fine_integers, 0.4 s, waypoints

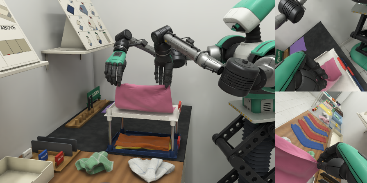R 622 44 303, 3 10 -99, 28 96 10, 0, tips 17 56 122, 21 68 125, 4 61 125, -13 60 122, -27 62 110. L 423 91 302, 2 11 -99, 25 96 11, 0, tips 13 -35 123, 22 -46 124, 4 -46 125, -13 -47 122, -28 -49 110. Base. Camera 604 1191 556, -5 -97 -25, -100 5 0
62163,4427,30272,4366,30878,1614,0,1700,5551,12203,2093,6805,12531,391,6111,12545,-1291,5999,12197,-2725,6186,10955,42296,9101,30152,3972,31055,1705,0,1292,-3500,12302,2153,-4561,12402,357,-4599,12509,-1252,-4694,12202,-2804,-4889,10963,0,0,0

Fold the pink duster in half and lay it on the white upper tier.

62819,6522,28021,4341,30751,2179,0,1694,6502,11783,2038,5935,12310,445,5559,12332,-1292,5993,12199,-2719,6183,10956,42887,11236,27933,3962,30910,2269,0,1639,-4831,11806,1994,-3626,12021,436,-4119,12242,-1252,-4690,12201,-2792,-4931,10960,-1,3,-2
